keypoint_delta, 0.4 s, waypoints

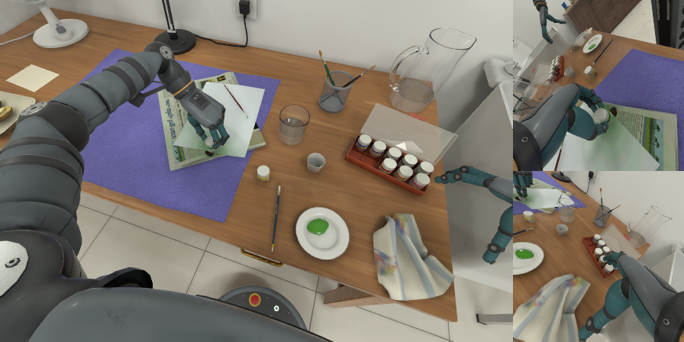R 383 418 157, -26 97 -3, -11 0 99, 96, tips 15 -30 112, 21 123 113, 3 123 114, -13 123 111, -29 119 91. L -125 489 402, 1 100 0, -86 0 51, 25, tips 15 -27 124, 24 -67 125, 5 -67 125, -10 -43 56, -22 -41 51. Camera 1282, 0 85 53, 100 0 0

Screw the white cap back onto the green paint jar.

R501500500499500500499500500t500500500i500500500m500501500r500500500l500500500 L501501500522501502476501496t500489498i499505499m500503499r500500500l500500500
